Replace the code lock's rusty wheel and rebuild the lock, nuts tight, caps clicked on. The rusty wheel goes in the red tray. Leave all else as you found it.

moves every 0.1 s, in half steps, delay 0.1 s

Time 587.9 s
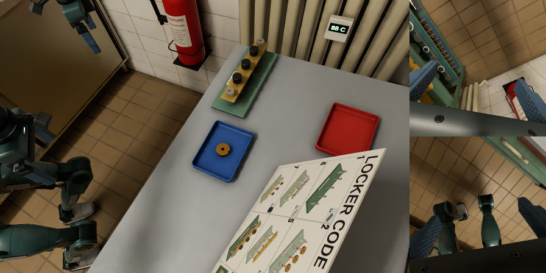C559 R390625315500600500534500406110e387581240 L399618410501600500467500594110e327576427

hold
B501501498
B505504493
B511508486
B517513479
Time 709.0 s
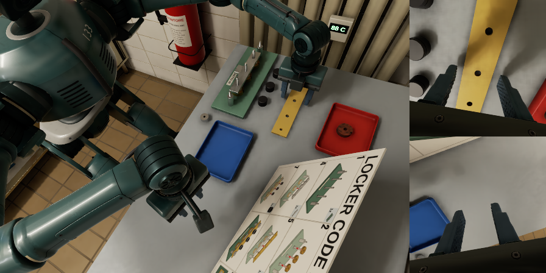C559 R473636289500600500435501424038e405588256 L545661371500600500588500452059e496602428

L500508500
hold
hold
L500500500501500498460
L500500500501500498460
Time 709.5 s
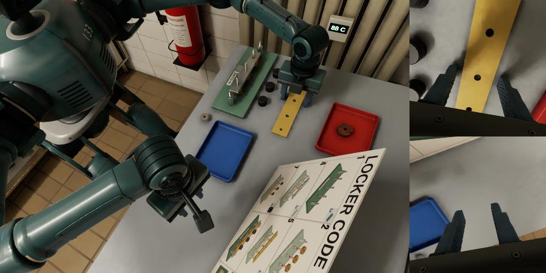C559 R473636289500600500435501424038e405588256 L545663371500600500588500452058e496604428

L500498500500500500460
L500500500500500500460
L500500500500500500490
L500500500500500500490
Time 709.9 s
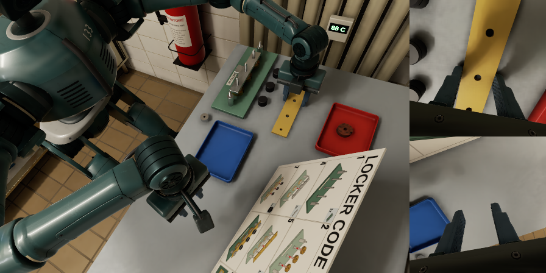C559 R473636289500600500435501424038e405588256 L545662371500600500588500452044e496603428

L497486501500500500490
L496464501
L484442512e499470523
L462426528499500502500e494464551
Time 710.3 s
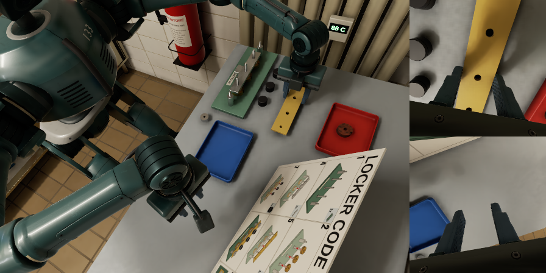C559 R473636289500600500435501424038e405588256 L544658371500600500588500452044e496602429

L442424542e486464575
L427436550e482474582
L417448557e477482585
L413458561e470486587
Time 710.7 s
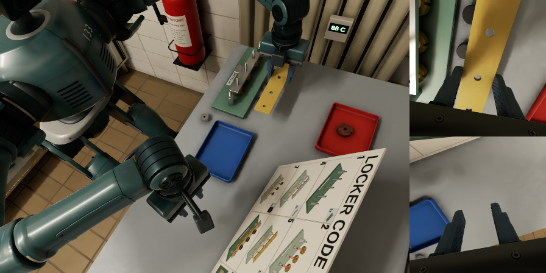C559 R473636289500600501435501424038e405588256 L531643380501600500588499452044e494595443

L415472561e469494578
L422484555e467498571
L440498542
L465512524
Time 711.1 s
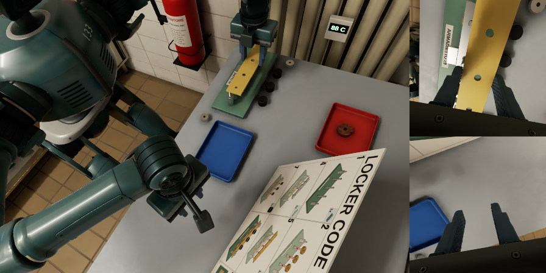C559 R473636289500600500435501424038e405588256 L514638393501600500588499452044e487593461

L484516510
L495510503
hold
hold
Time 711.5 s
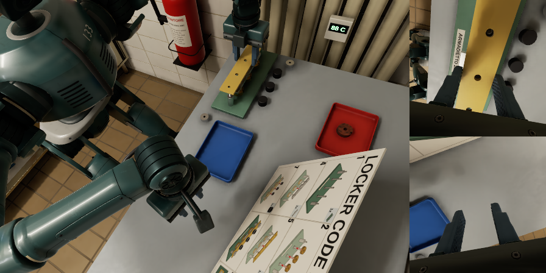C559 R473636289500600500435501424038e405588256 L511640395500600500588500452044e485595465

hold
L499500502
L499502502
L500506500
L500510500
L500512500
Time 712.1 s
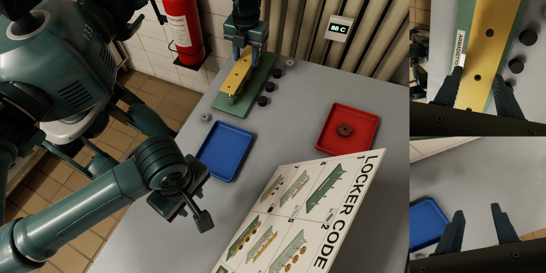C559 R473636289500600500435501424038e405588256 L511641395500600500588500452044e485595465

L500510500
L500510500
L500510500
L500510500
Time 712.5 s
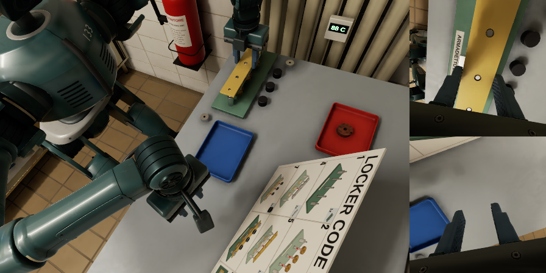C559 R473636289500600500435501424038e405588256 L511644395500600500588500452044e485596465

L500510500
L500510500
L500510500
L500510500
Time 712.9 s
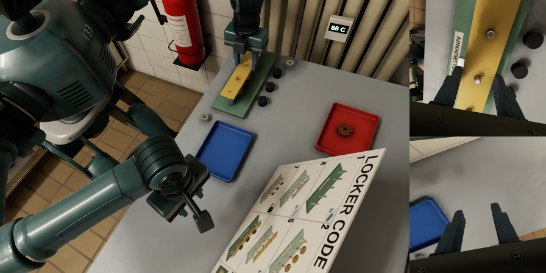C559 R473636289500600500435501424038e405588256 L511646395500600500588500452044e485597465

L498510499
L498510499
L500508500
hold
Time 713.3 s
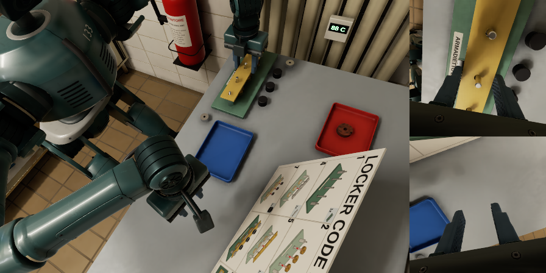C559 R473636289500600500435501424038e405588256 L511649395500600500588500452044e485598466

hold
L500502500499500502513
hold
hold
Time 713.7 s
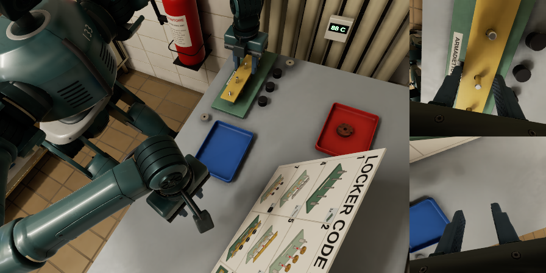C559 R473636289500600500435501424038e405588256 L511649395500600500588500452049e485598466

hold
R499500502 L500498500
R500504519 L500482500
R503508543 L500462500
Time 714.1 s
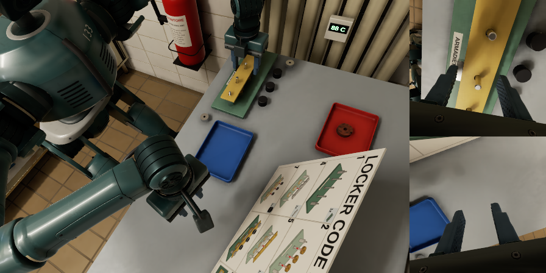C559 R473636289500600500435501424038e405588256 L511649395500600500588500452057e485598466

R504512573 L500454500
R504518594 L504458501501498498500
R504522604 L515466505500488500500
R503522608499500502500 L530474510500478500500
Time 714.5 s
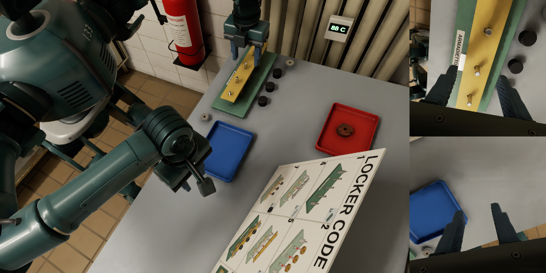C559 R474639306500600500435500424038e412588260 L511640395500600500589500453057e485595465

R505522609 L548484515500472500500
R505524609500500500500e556496556 L558492521500466500500e502490492
R504526606 L564500523500464500500
R504526606 L564506523501464498500
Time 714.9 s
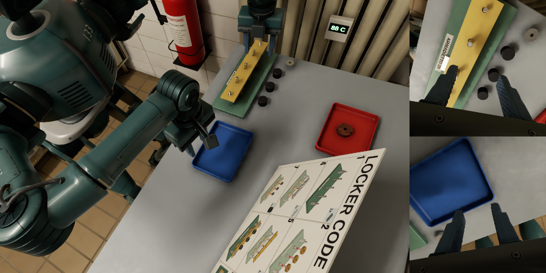C559 R475644330500600500435499424038e424588271 L522636399500600500597500475057e485594464

R504528604 L562512522503464499500
R505530602 L563516520501464498500
R504532592 L559524519501466498500
R503534576 L555532520500464500500
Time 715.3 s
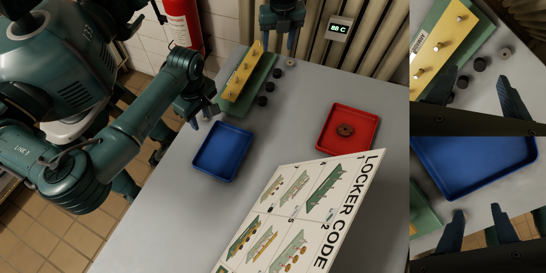C559 R476651355500600500435500424038e438591290 L537640404500600500600500505057e488595460

R501534549 L549540518500464500500
R501530523 L542548513501466498500
R502518507 L529548509501468498500
L517546505501474498500
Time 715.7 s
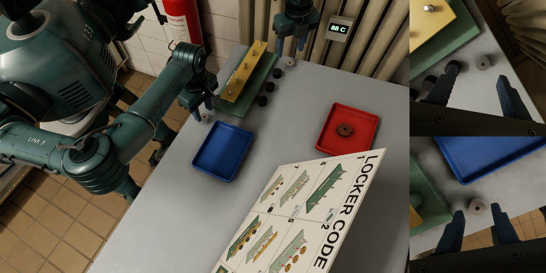C559 R476657361500600500435500424038e440594295 L545649407500600500596500528057e489597457

L508538502501482498500
L502528501500490500500
L500516500e500500500
Le500496500
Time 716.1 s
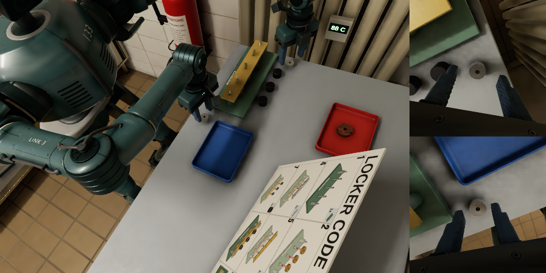C559 R476657362500600500435500424038e440594295 L547656407500600500592500539057e490601456

hold
hold
R500512500 L500512500500500500481
R500526500 L498524499
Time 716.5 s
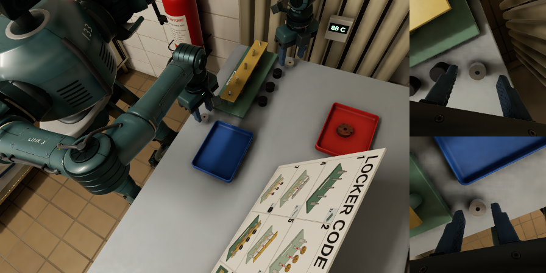C559 R476658361500600500435500424038e440594295 L547657407500600500592500539054e490600456

R500528500 L498528499
R500522500 L500522500
R498512499 L500512500
R500504500
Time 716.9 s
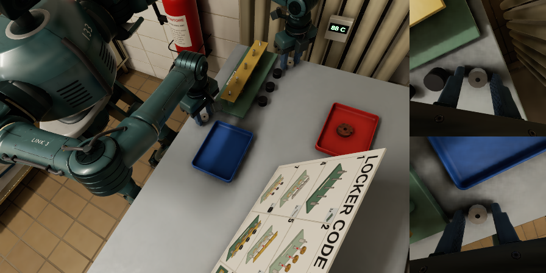C559 R476663362500600500435500424038e441597295 L547662407500600500592500539038e490602456

hold
hold
R500500500500500500462 L500500500500500500462
hold
hold
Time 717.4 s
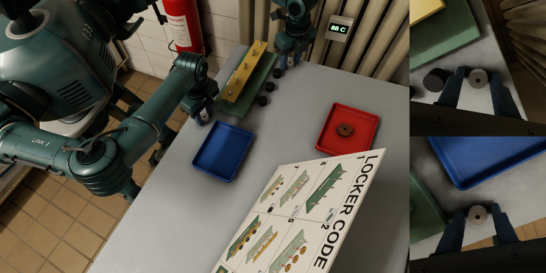C559 R476663361500600500435500424033e441597295 L547662407500600500592500539035e490602456

hold
hold
hold
R500496500 L500496500
R500478500 L500482500500496500500
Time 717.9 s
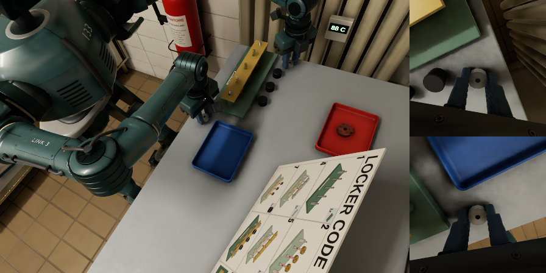C559 R476663361500600500435500424024e441597295 L547662407500600500592500539023e490602456

R504454501 L496464501500490500500
R515430507 L485448508500480500500
R531416516 L472438516500470500500
R550420527 L457438522500464500500e476476543
